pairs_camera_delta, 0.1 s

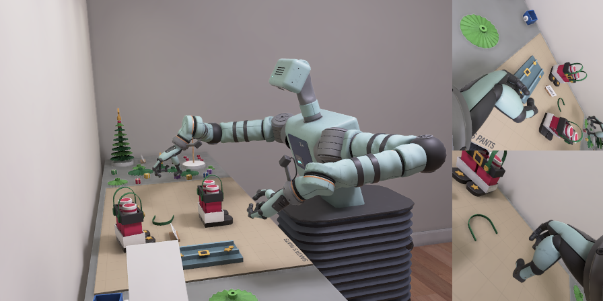R -208 95 1620, 0 98 18, -94 6 -34, 30, tips 13 9 92, 13 67 92, 5 37 62. L 67 134 1193, -56 -5 82, 47 -84 28, 2, tips 15 -28 91, 15 -50 92, 6 -36 63. Base. Camera 539, -3 -98 -20

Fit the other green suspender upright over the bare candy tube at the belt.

R: position x=-11 y=+38 z=-38 rotation rx=+0.1 ry=-3.3 rz=-1.1 grip=-13 thumb thumb_x=+2 thumb_y=+10 thumb_z=-2 index index_x=+1 index_y=-7 index_z=+0 middle middle_x=+0 middle_y=+0 middle_z=+0 | L: position x=+0 y=+0 z=+0 grip=-1 thumb thumb_x=+0 thumb_y=+0 thumb_z=+0 index index_x=+0 index_y=+0 index_z=+0 middle middle_x=+0 middle_y=+0 middle_z=+0 | base forward=+0 left=+0 turn_left=+0.0
